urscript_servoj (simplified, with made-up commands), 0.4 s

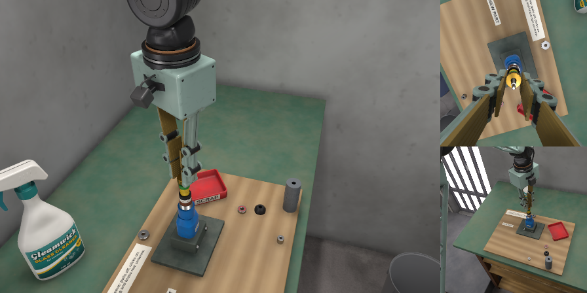R joints 1 31 98 0 51 -66, 795 -18 254, 0 0 -100, 91 -42 0, 24. Torso joints 148. Camera 555 454 727, 25 -74 -62, -95 -32 0
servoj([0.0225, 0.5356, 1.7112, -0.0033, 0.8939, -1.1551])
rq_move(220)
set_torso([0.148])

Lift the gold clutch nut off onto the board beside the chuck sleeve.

servoj([0.0229, 0.5348, 1.7121, -0.0021, 0.8927, -1.8090])
rq_move(255)
